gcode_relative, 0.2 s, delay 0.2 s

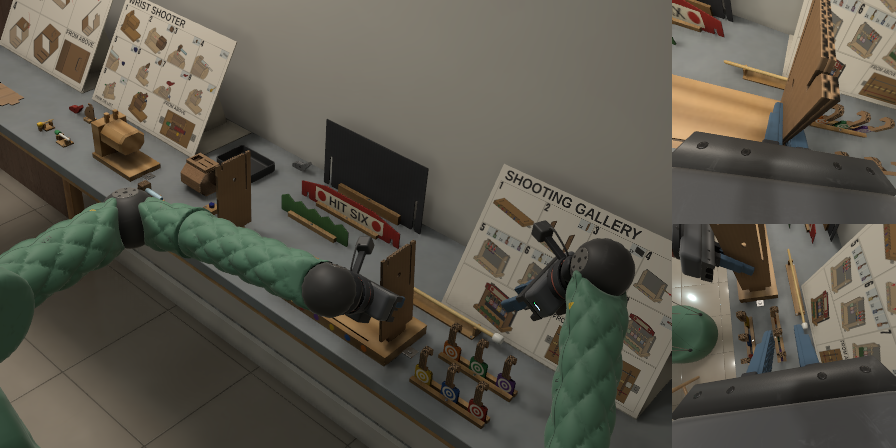R 831 -390 209, 18 64 -75, 98 -5 19, 29. L 792 -181 107, 82 -9 -57, -6 -100 7, 5. Base. Camera -215 -821 1124, 64 50 -58, 64 -77 4

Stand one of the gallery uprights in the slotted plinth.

T2 G91 G1 X-0.2 Y-3.0 Z-3.8 A1.5 B0.1 C0.0 S0.0
